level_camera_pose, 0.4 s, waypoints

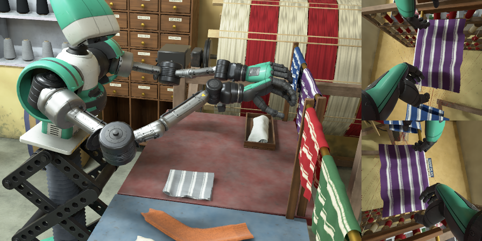R 327 408 1092, 76 42 -49, 64 -53 55, 40, tips 15 20 124, 21 74 125, 4 74 125, -13 75 122, -27 76 110. L 373 409 1311, 88 42 20, -42 52 75, 40, tips 15 -19 124, 21 -74 126, 4 -74 125, -13 -75 122, -27 -77 109. Base. Camera 1513, 1 39 92, 100 -3 0
R582602523576542451564447555040t500500500i500500500m500500500r500500500l500500500 L593602578588542520458552575040t500500500i500500500m500500500r500500500l500500500 B500500500

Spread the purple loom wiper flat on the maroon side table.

R581609523578517440563479575040m500499500l500499500 L592609578594517529468519593040m500500501l500501500
